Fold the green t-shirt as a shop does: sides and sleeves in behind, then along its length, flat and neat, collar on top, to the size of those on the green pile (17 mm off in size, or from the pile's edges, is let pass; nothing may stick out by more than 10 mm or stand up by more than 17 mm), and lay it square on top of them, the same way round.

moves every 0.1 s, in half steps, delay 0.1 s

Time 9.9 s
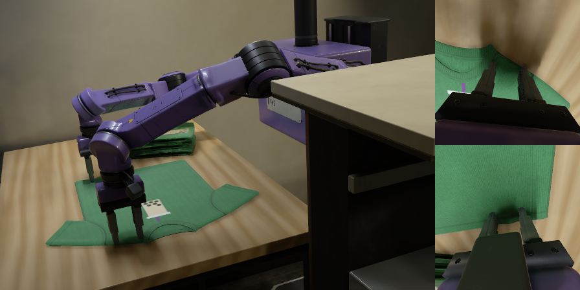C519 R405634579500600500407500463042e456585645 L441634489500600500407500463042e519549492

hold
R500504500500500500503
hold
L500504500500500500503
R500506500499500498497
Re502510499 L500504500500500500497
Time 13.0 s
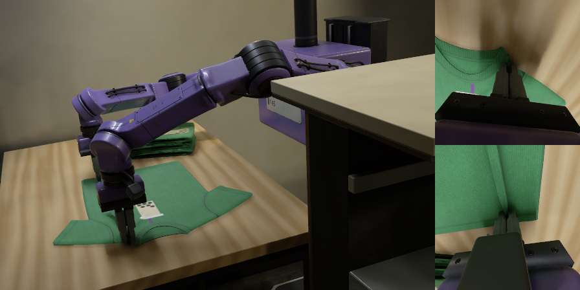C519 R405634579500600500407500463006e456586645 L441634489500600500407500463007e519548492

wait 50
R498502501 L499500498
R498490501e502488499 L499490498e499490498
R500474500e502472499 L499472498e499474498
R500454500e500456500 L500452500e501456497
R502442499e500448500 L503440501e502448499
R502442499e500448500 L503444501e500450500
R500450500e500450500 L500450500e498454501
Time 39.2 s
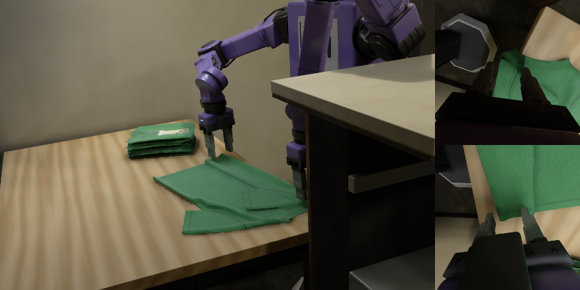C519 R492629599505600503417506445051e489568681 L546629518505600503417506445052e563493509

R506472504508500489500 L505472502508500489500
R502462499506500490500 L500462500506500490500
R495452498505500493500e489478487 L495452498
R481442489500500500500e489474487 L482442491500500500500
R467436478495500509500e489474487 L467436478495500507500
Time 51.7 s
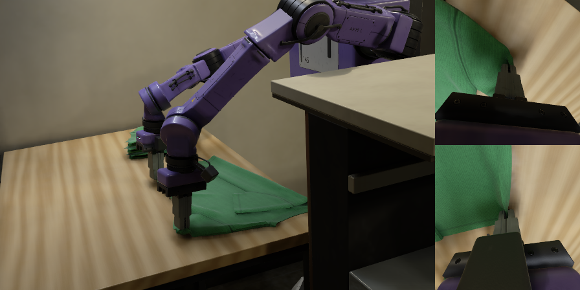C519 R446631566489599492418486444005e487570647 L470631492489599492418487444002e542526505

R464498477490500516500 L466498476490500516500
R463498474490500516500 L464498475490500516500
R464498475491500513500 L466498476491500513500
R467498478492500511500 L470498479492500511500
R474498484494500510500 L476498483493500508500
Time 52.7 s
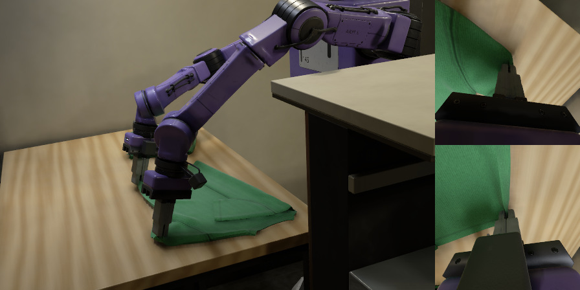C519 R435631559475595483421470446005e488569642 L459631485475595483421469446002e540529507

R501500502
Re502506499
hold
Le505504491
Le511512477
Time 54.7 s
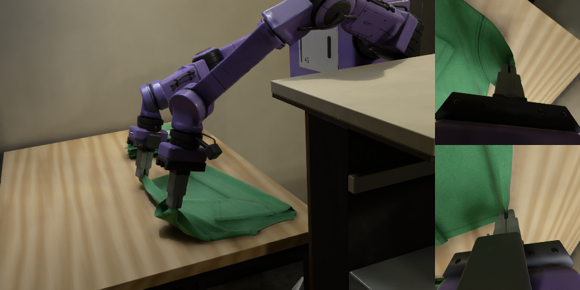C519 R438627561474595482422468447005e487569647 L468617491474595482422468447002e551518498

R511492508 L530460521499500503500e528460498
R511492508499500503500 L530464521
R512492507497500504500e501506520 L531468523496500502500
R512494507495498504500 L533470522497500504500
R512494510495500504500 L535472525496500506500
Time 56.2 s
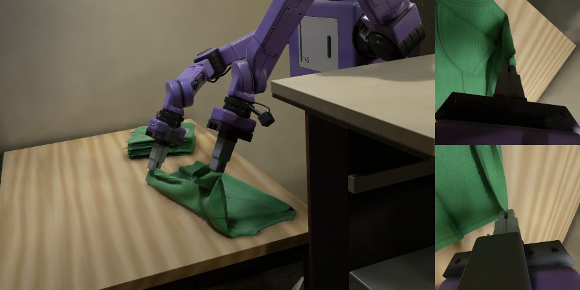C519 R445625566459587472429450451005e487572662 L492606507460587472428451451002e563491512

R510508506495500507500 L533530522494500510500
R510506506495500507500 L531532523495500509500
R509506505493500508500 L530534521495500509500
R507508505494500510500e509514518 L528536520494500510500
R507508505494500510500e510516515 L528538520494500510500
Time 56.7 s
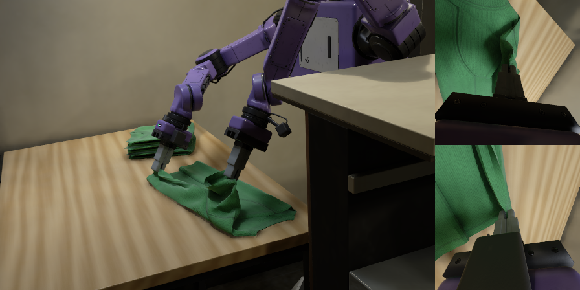C519 R447627567453582468432443453005e488573667 L499613512454583468432444453002e561494510

R507508505495500507500 L528538520495500507500
R507508505496500506500 L527538518496500506500
R507508505496500506500 L527538518496500506500
R507508505 L527540518496500506500
R507508505497500504500 L524536517
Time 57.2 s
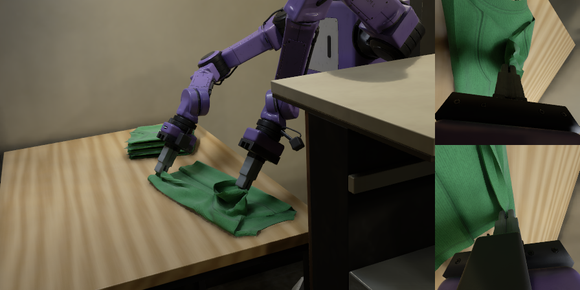C519 R449629568449578465435438456005e490576670 L505622516449579465435438456002e555502506

R506508504497500504500 L520534515497500504500
R506506504 L516526510
L512520507497500504500
R501502502499500503500 L507512505
L504506503
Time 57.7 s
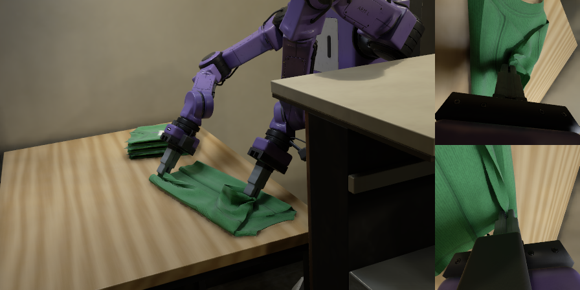C519 R450630569447577464437436456004e490577672 L509628519447577464437436457002e549509506

hold
hold
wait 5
R503498501500500500507 L503498501500500500514
R506494504500500500518 L505496502500500500520
R509492505 L509492505
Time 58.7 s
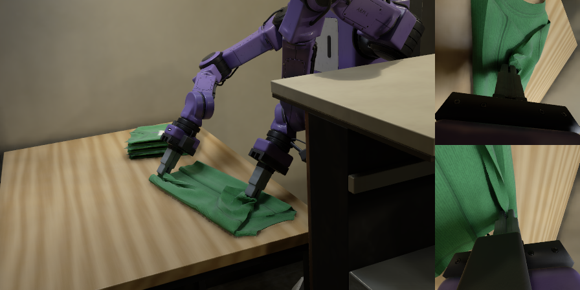C519 R450630569447576464437435457009e491577672 L509629519447576463437435457011e549510506

R510490506500500500510 L510490506500500500510
R512486507 L513486509
R514482511 L514482511
R517480512501500497500 L517480512501500497500
R517478512504500494500 L519478515505500496500
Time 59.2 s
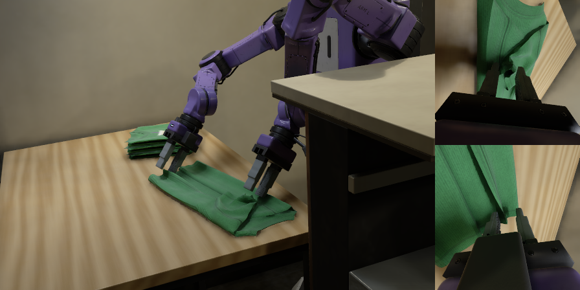C519 R453628571447576464437435457033e491576674 L512626521447576464437436457032e550508506

R520472515506500490500e498490510 L521472516505500493500
R524466517508500489500 L527466518508500489500
R531456518512500483500 L524456513511500481500
R532450520515500480500 L521450507514498478500
R532444520518500473500 L516446497518498473500
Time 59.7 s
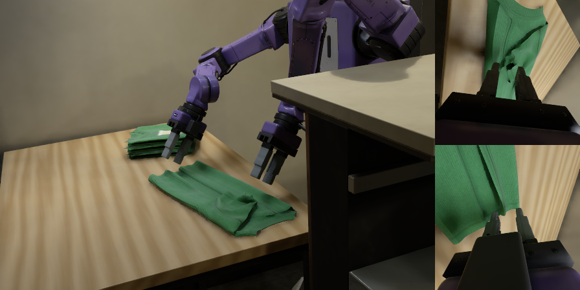C519 R458621574452582467433442454033e490573676 L517619524452582467433442454032e557500507

R534446519520500472500e483466484 L514448489519500471500
R533444517521500470500 L511448477521500470500
R532446516521500470500 L508448467520500472500e583462497
R528446513521500470500 L505448455520500472500e585494452
R527448509521500470500 L505450446520500472500e584526417
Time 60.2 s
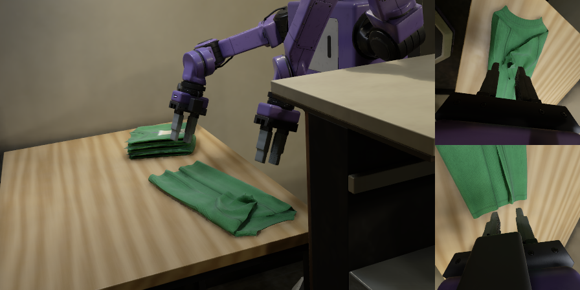C519 R465609579471593480423464447033e486564673 L520608521472594479423465447032e575485511

R522452505518500473500 L503458443520500472500e569540417
R519460502515500477500 L501466444517500476500
R512470503514500482500 L498476454513500480500
R508478503509500487500 L496482464509500487500
R503486501505500493500 L497490479
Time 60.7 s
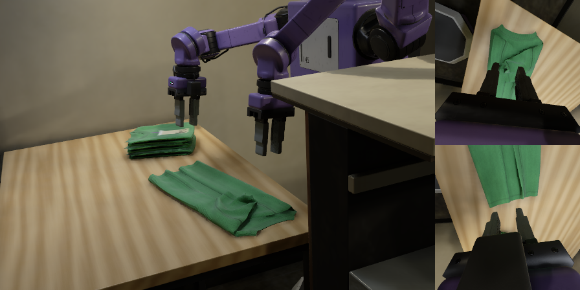C519 R470599580489599493418487444033e483556667 L521598509489599493418487444032e590492495

L499496489
hold
hold
hold
L492504502501500497500
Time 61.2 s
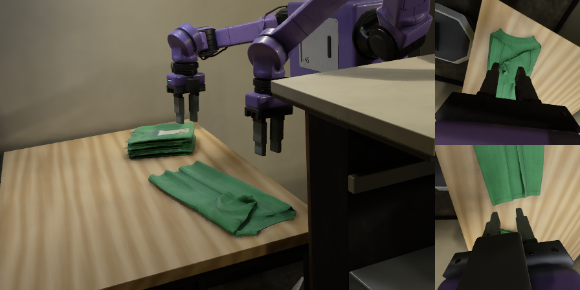C519 R470597580492600495418491443033e483554666 L520597507492600495418491444032e591493493

L483512506501500497489
L471520510503500496500
L464528513503500496490
L457536517504500494500
L451544517504500494489
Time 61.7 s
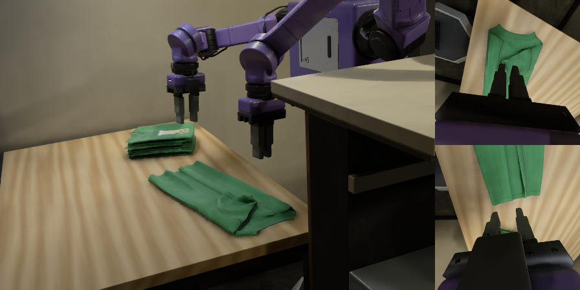C519 R470597580492600495418491443033e483554666 L516600508495600496418493444011e584495494

L452548519505500493500
L455552517506500495500
L462554514506500495500
L469556510505500493500
L476556510505500493500e452546497
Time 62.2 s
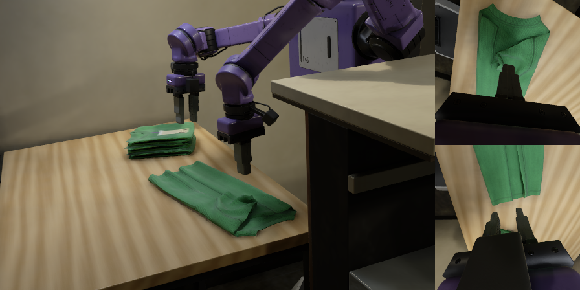C519 R470597580492600495418491443033e483554666 L506611512501600500418500443000e567502495

L484558508505500493500e460546495
L489558505e467542496
L496560502503500496500
L498554501
L500548500
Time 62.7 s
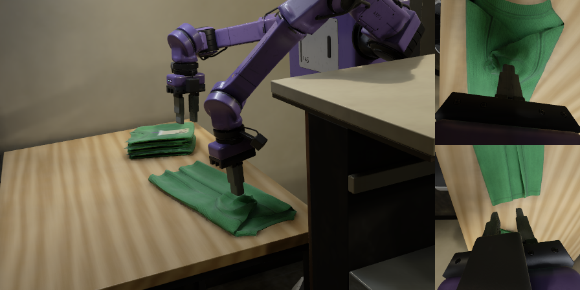C519 R470597580492600495418491443033e483554666 L502624513506600503418507444000e558512495

L500538500
L502528499
L500516500
hold
hold
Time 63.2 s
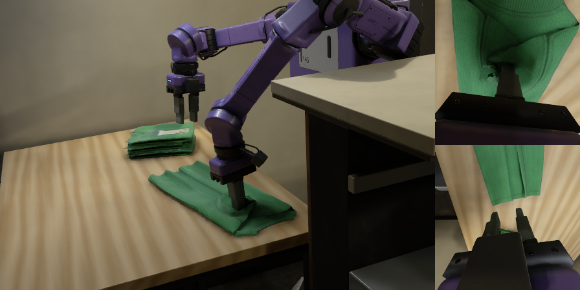C519 R470597580492600495418491443033e483554666 L502633513506600504418507444000e554517495

hold
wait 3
L503502501500500500514
L506502504
L509502505
L509502505500500500507
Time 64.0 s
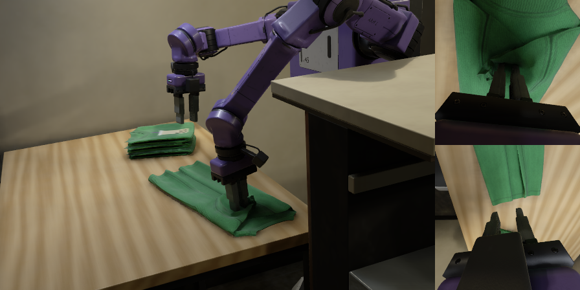C519 R470597580492600495418491443033e483554666 L503633514506600504418507443014e554517495

L509502505
L509502505500500500507
L510502506
L510502506500500500508
L510502506
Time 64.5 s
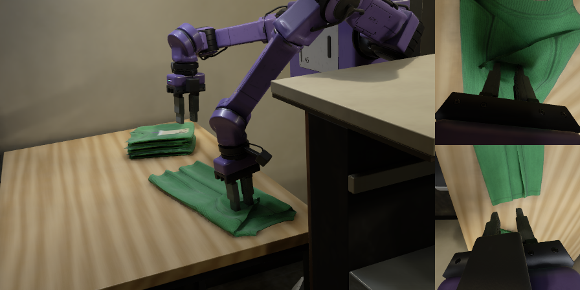C519 R470597580492600495418491443033e483554666 L505633515506600504418507443035e554515496

L508502507500500500507
L507502505
L507502505502500499507
L510502506
L510502506502500499507
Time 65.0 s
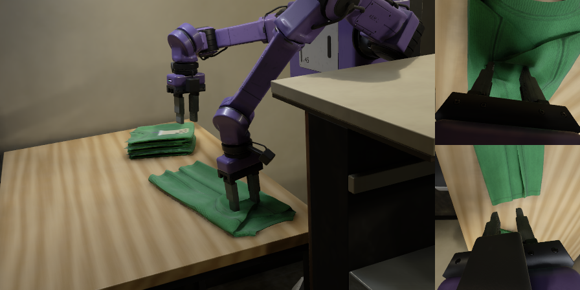C519 R470597580492600495418491443033e483554666 L506633516505600504418506443049e555514496

L510502506
L509502505499500498507
L510502506
L510502506500500500507
L510502506
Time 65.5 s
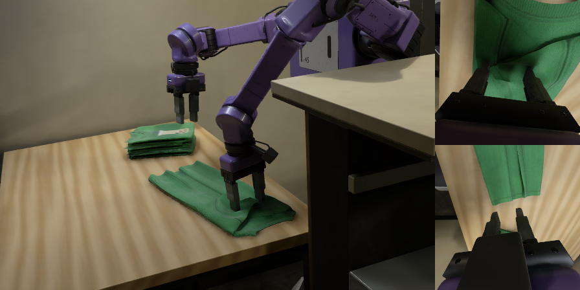C519 R470597580492600495418491443033e483554666 L508633517506600503418507443070e555513496

L509502505
R500500500 L506502504
hold
hold
L503492501
L503480501
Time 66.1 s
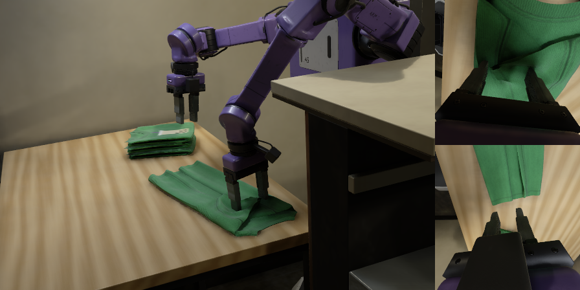C519 R470597580492600495418491443033e483554666 L509633518505600504418506443070e555512497

L501464502e521484492
L501450502
L504436498498500501500
L510428493497500504500
L519424489495500504500
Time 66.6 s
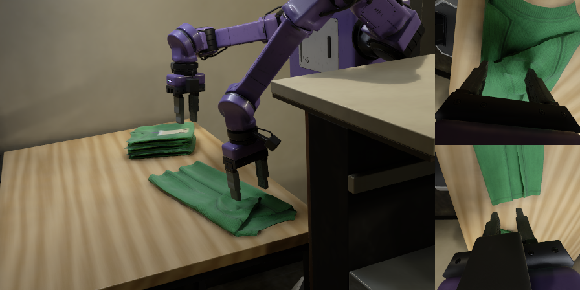C519 R470597580492600495418491443033e483554666 L510624518505600504418506443070e560508496

L528426484495500504500
L533434482495500504500
L532446480497500504500e565472488
L530460483
L522472485498500501500
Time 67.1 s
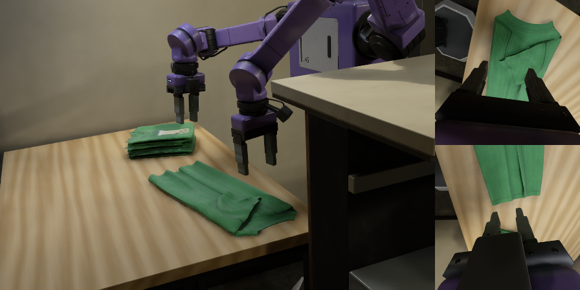C519 R470597580492600495418491443033e483554666 L515608515501600501418501443070e574497495

L514484491
hold
hold
hold
hold
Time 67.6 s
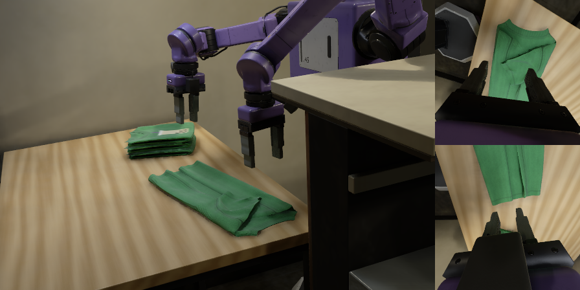C519 R470597580492600495418491443033e483554666 L518605513500600500418500443070e580496494

B504500499
B516500495
B533500490
B546499486
B553499484
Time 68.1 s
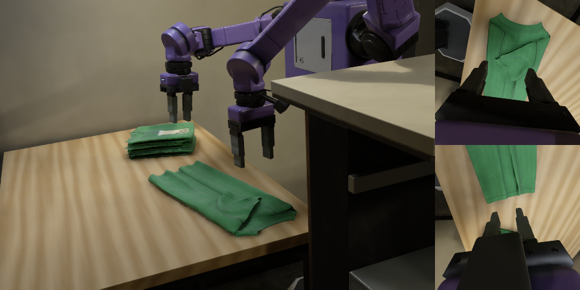C519 R463596580492600495417490445033e478554665 L510604511499600500417499445070e573496492

B551499485
B542500488
B527500492
hold
hold
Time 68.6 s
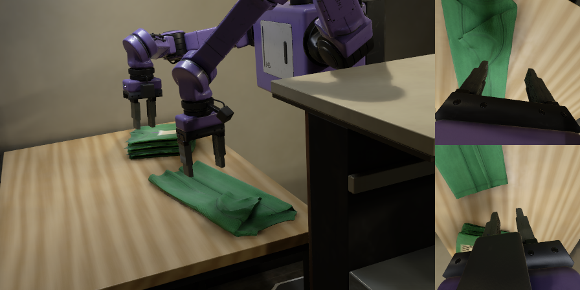C519 R441598577493600495415491449033e459554662 L484605507501600500414500448070e546496485

hold
hold
hold
hold
R499500503 L498500501 B500500501
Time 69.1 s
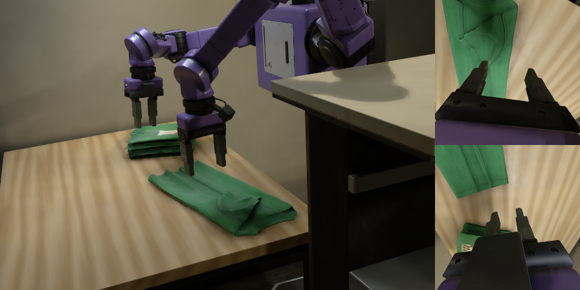C519 R442597578492600495415491449033e459554662 L485605508500600500414500448070e546496485

R503498505 L500498504 B500500503
R501498506500502500500 L498498505500502500500 B500500505
R499500507 L494500505 B500500508
R497500508500502500500 L492500506500502500500 B500500510
R499500512500502500500 L490500507500502500500 B500500512
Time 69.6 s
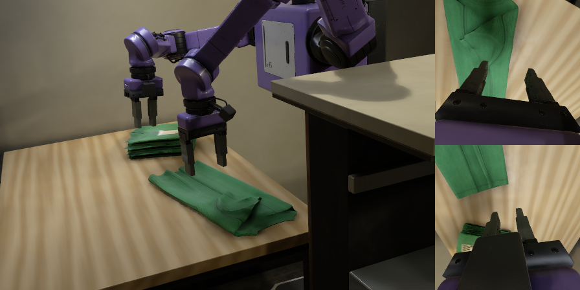C519 R442597577492600495415491448033e459553662 L486605507500600500415500448070e546496485

R499500516500504500500 L489500510500504500500 B500500514
R497500521500506500500 L486500513500506500500 B500500516
R496500524500506500500 L483500515500506500500 B500500518
R493500528500506500500 L480500519500506500500 B500500519
R495500531500506500500 L478500519500506500500 B500500521
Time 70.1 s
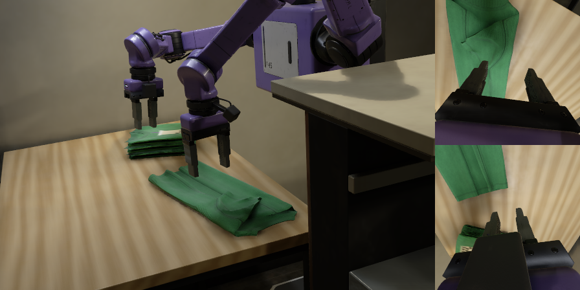C519 R442597574492600495416491446033e456553660 L488605505500600500416500446070e549496485

R494500534500508500500e507502532 L476500523500508500500 B500500522
R495500536500508500500e507502532 L474498524501508502500 B500500523
R492500539500510500500e508500534 L472500525501510502500 B500500524
R492500544502510499500e509496540 L468500527501510502500 B500500525
R491498545502510499500e509498542 L468500529500510500500 B500500525
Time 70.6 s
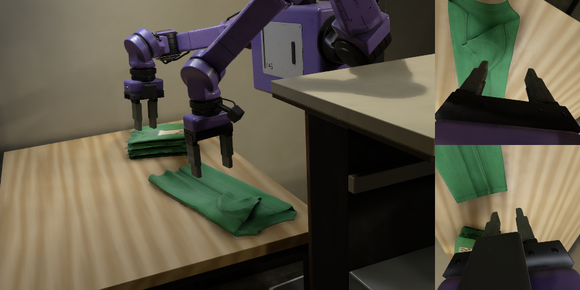C519 R443597572492600494417490445033e452553658 L489605504500600500417500445070e552497486

R491500546500510500500 L466500530500510500500 B500500525
R491500546500510500500 L466500530500512500500 B500500525
R492500548500512500500 L466500530500512500500 B500500525
R492500548502512499500 L466500530500512500500 B500500525
R491500546500512500500 L466500530500510500500 B500500524
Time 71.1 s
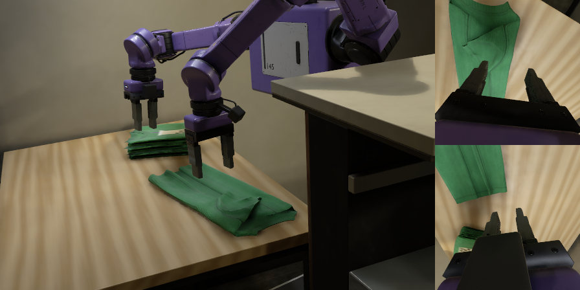C519 R443597572492600495417491444033e449552658 L490605504501600500417500445070e554499488

R491500546500510500500 L466500530501510502500 B500500523
R491500546500510500500 L468498529501510502500 B500500522
R493500546502510499500e513498540 L467498527501510502500 B500500521
R493500541502510499500e513502540 L468500527500510500500 B500500519
R492500539502510499500 L470500526500510500500 B500500517
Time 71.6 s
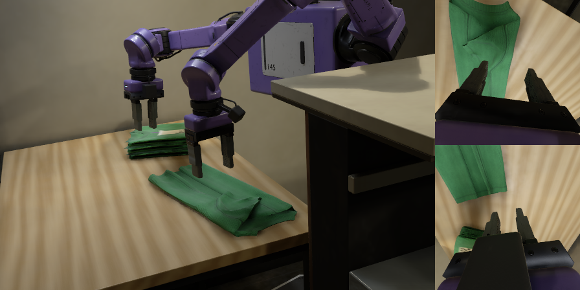C519 R443597572492600495417491445033e447550658 L490605504500600500417500445070e556500490

R492500537500508500500 L472500525500508500500 B500500516
R493500537500508500500 L476500523500508500500e480510505 B500500514
R495500531500506500500 L477500520500508500500e482512504 B500500512
R496498529500506500500 L480500519 B500500509
R496500524500506500500 L481500516500506500500 B500500507
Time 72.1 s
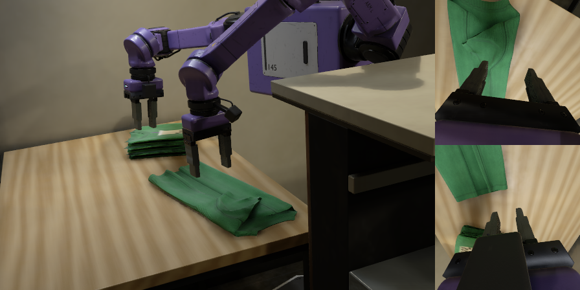C519 R442597574492600495417491446033e446550660 L488605505501600500416500446070e556502492

R496500520500506500500 L486500511 B500500505
R497500517 L489500510500504500500
R497500512 L491500509
R498500510500502500500 L492498506501502502500
R499500507 L494500505
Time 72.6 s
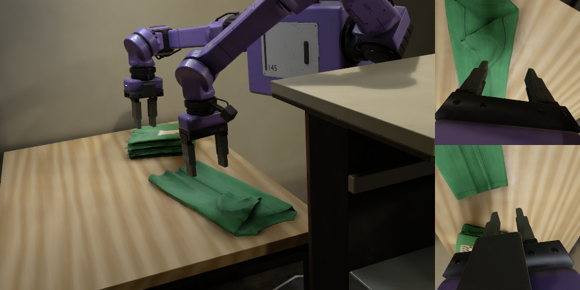C519 R442597576492600495416491447033e447549663 L486605507501600500415501447070e555504493

hold
L500500500500502500500
hold
hold
R502500499
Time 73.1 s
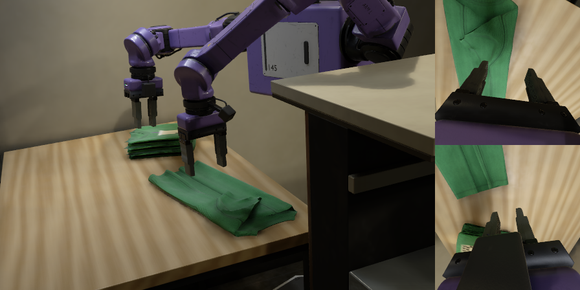C519 R442597577492600495415491448033e447549664 L486605507500600500414500448070e555504493

R513500494500504500500 L503500496500504500500
R524500486500510500506 L504502494500508500487
R541502475501516497500 L507504488500516500500
R558504467501520497506 L510504484500522500487
R575506457500526496500 L512506479500528500500
R586508449500532496500e477502431 L514506478500532500500
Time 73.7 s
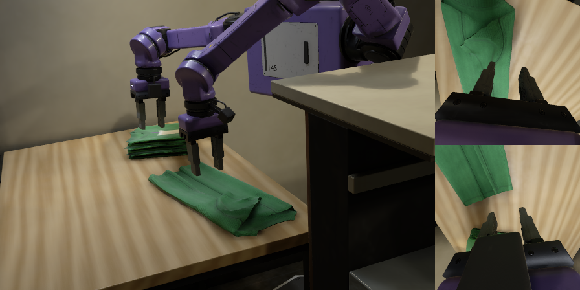C519 R448597574493600496411492455045e446549659 L487605505500600500410500456044e556505491

R593510444502536495500e477504416 L515508475500534500500
R593512444502536495500e481502407 L515510475500536500500
R590514443502536495500e486502407 L515512475500536500500
R587514442500538496500 L514512478500536500500
R586514443500538496500 L515512480500536500500
